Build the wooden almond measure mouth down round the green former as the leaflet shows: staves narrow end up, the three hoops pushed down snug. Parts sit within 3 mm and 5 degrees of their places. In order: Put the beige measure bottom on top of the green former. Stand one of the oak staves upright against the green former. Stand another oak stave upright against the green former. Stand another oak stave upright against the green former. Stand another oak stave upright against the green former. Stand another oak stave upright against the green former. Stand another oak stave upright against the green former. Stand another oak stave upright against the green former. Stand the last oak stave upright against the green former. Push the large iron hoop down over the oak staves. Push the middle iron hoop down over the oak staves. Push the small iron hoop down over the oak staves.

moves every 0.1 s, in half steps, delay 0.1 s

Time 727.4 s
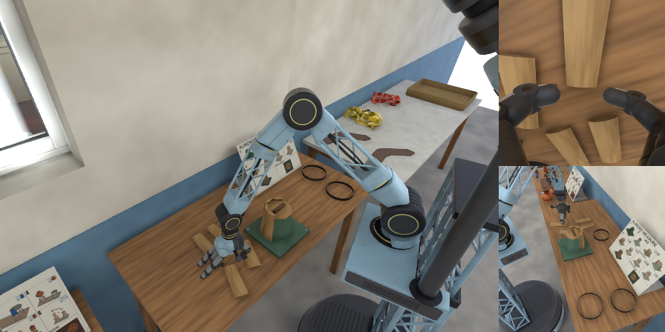C536 R484768445501600501408501461051t500462661i530624657m500536663r470621660e542601464

hold
hold
R501502503
hold
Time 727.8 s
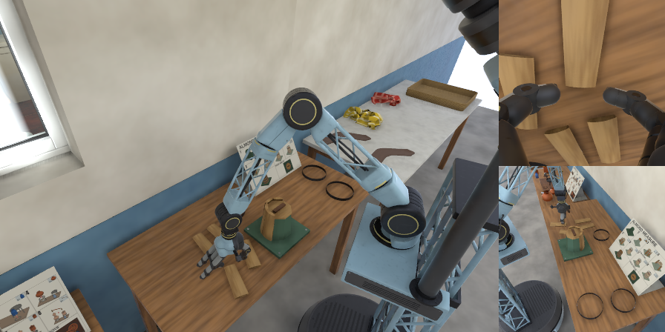C536 R484768445500600500408500461051t500462661i530624657m500536663r470621660e542601465

R501502503
R502504501
hold
hold
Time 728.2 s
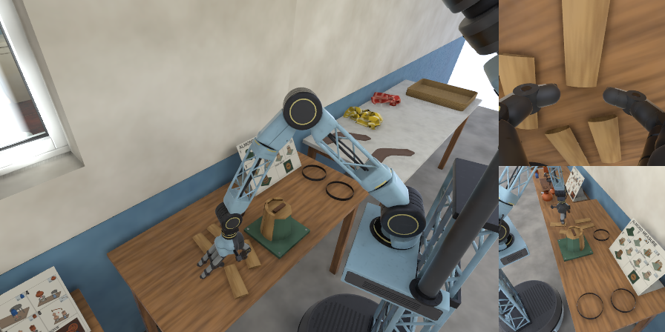C536 R485768445500600500408500461051t500462661i530624657m500536663r470621660e542601465

hold
R500526500
R499548502
R500558500
R500546500
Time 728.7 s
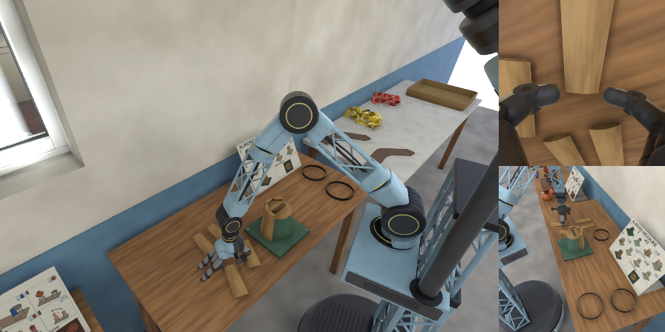C536 R485774445501600500408501461051t500462661i530624657m500536663r470621660e539604465

R503532499
R500520500
R500512500
R501508498500498500500
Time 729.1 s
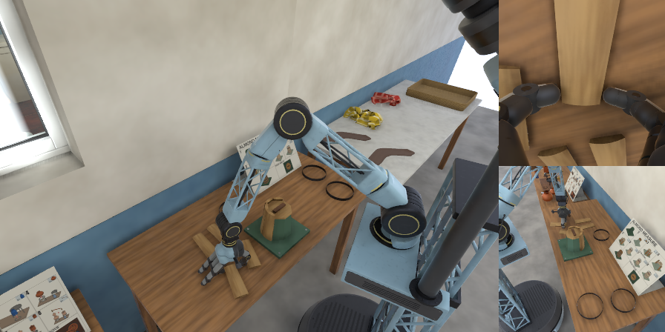C536 R484780445500600500408500461051t500462661i530624657m500536663r470621660e536609464

hold
hold
R502504501
Rt500504498m500497498r500504497
Rt500505498m500495498
